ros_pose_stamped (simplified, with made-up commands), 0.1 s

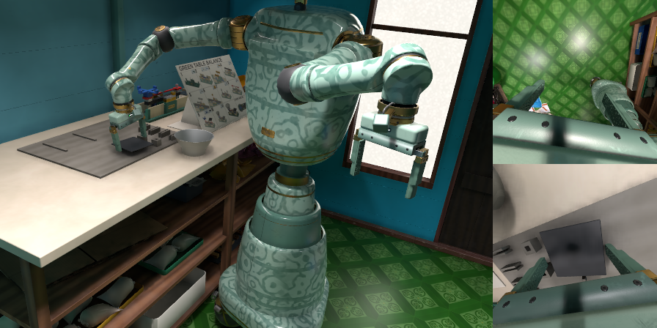R 421 -407 45, -19 -4 -98, 96 22 -19, 110. L 411 554 269, 0 0 -100, 0 -100 0, 110. Base. Camera 1126 918 603, -64 -66 -39, -74 67 7
right_pose: {position: {x: 0.4213, y: -0.4069, z: 0.0449}, orientation: {x: -0.619, y: -0.780, z: 0.074, w: 0.061}}
right_gripper: {position: 0.1097}
left_pose: {position: {x: 0.4107, y: 0.5544, z: 0.2691}, orientation: {x: -1.000, y: 0.000, z: 0.001, w: 0.000}}
left_gripper: {position: 0.1100}
base: {forward: 0.0000, left: 0.0000, turn_left: 0.000}

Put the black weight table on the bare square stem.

right_pose: {position: {x: 0.4177, y: -0.4074, z: 0.0385}, orientation: {x: -0.618, y: -0.780, z: 0.074, w: 0.061}}
right_gripper: {position: 0.1100}
left_pose: {position: {x: 0.4104, y: 0.5544, z: 0.2693}, orientation: {x: -1.000, y: 0.000, z: 0.000, w: 0.000}}
base: {forward: 0.0001, left: 0.0000, turn_left: 0.000}
